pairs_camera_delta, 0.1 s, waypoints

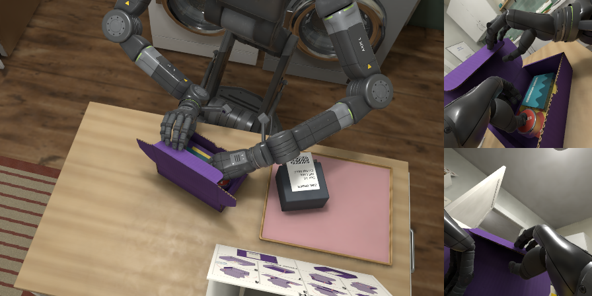R -108 2 1140, -19 92 -35, -4 -36 -93, 34, tips 15 25 124, 21 72 125, 7 76 126, -12 78 121, -27 72 110. L -20 74 1234, -40 49 77, 90 6 42, 29, tips 15 -25 124, 21 -69 125, 4 -69 126, -12 -70 122, -27 -72 109. Base. Camera 1988, 5 -48 -87

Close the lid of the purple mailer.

R: position x=-3 y=+5 z=+4 rotation rx=+0.5 ry=+0.4 rz=+0.2 grip=-7 thumb thumb_x=+0 thumb_y=+0 thumb_z=+0 index index_x=+0 index_y=-2 index_z=+1 middle middle_x=-2 middle_y=-11 middle_z=-2 ring ring_x=+0 ring_y=-10 ring_z=+0 little little_x=+0 little_y=-2 little_z=+0 | L: position x=+1 y=+4 z=+13 rotation rx=+0.5 ry=+0.9 rz=-0.4 grip=+23 thumb thumb_x=+1 thumb_y=+23 thumb_z=+1 index index_x=+0 index_y=+0 index_z=+0 middle middle_x=+0 middle_y=+0 middle_z=-1 ring ring_x=+0 ring_y=+0 ring_z=+0 little little_x=+0 little_y=+0 little_z=+0 | base forward=+0 left=+0 turn_left=+0.0
